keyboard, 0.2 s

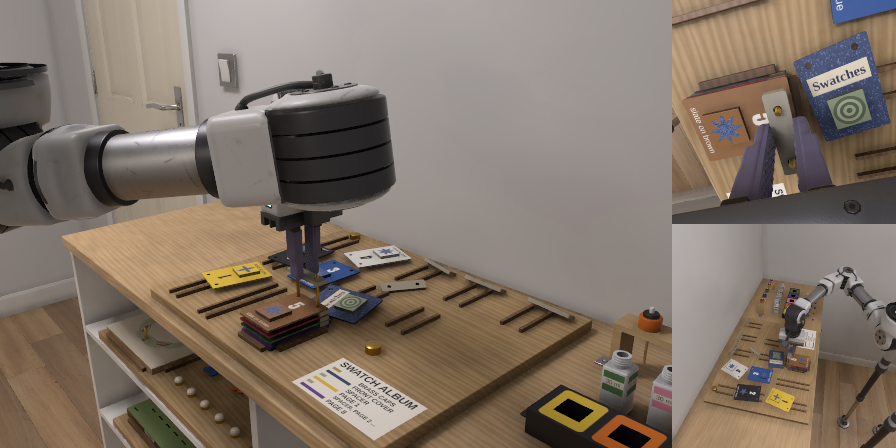R -53 346 829, 0 100 0, 77 0 63, 17. Base. Camera 448, -1 32 95, 100 2 0

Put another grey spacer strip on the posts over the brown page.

> f10 x17
